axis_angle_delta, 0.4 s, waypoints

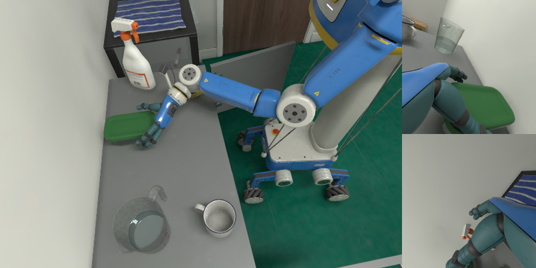R 506 -172 1221, 41 91 -3, 87 -40 -30, 96, tips 15 -12 123, 21 106 124, 4 106 125. L 704 239 865, 92 6 -38, 11 -99 12, 96, tips 14 18 119, 21 -112 121, 4 -113 122. Base. Camera 474 680 1452, 5 -56 -83, -100 1 -6

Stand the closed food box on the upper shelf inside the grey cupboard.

right position: 0.0 0.0 0.0
left position: 0.4 -1.4 -0.8; rotation: 0.97 0.22 0.11 4.5; thumb: 0.2 0.0 0.0; index: 0.0 0.0 -0.1; middle: 0.0 0.0 0.0
base: 0.0 0.0 0.0
